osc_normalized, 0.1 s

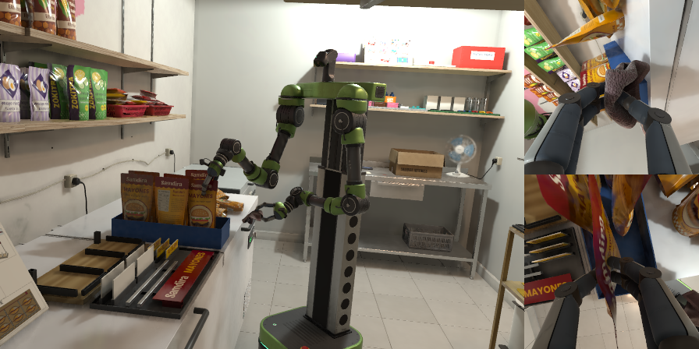R 654 -57 1074, 29 -23 -93, -75 -66 -6, 0, tips 0 -11 147, 12 2 146, -12 2 145. L 342 -93 940, 93 -37 -7, 10 43 -90, 0, tips 0 11 145, 12 -7 147, -12 -5 147. Base. Camera 1457 1576 1477, -55 -82 -17, -83 55 6

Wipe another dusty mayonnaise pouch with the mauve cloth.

[-0.008, 0.035, 0.008, -0.033, -0.004, -0.012, 1.00, 0.000, 0.000, 0.000, 0.000, 0.000, 0.000, 0.000, 0.000, 0.000, 0.000, 0.000, 0.000, 0.000, 0.000, 0.000, 1.00, 0.000, 0.000, 0.000, 0.000, 0.000, 0.000, 0.000, 0.000, 0.000, 0.000, 0.000, 0.000]
